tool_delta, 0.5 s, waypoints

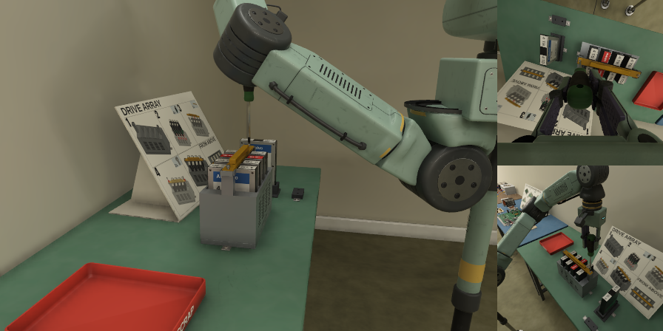R 0 49 966, 0 100 5, 2 5 -100, 31. Base. Camera 385, 0 27 96, 100 -1 0

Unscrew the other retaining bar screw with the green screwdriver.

R502497500500500636470
